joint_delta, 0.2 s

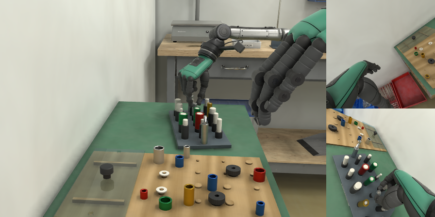R joints 122 88 -107 100 108 -59 -29, 519 -394 891, 0 0 -100, 80 60 0, 7, tips 15 31 124, 15 62 126, 7 45 63, -10 42 56, -22 42 51. L joints 108 79 -52 122 88 -99 41, 440 295 1094, 0 1 -100, -100 1 0, 96, tips 15 12 123, 21 -106 124, 4 -106 125, -13 -107 122, -28 -104 102. Torso joints 160. Base. Camera 603 702 1227, 1 -95 -31, -100 -1 1

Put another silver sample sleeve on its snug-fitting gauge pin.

R510491518502497477521515t500488500i500513500m500499504r500499504l500499503 B500500500
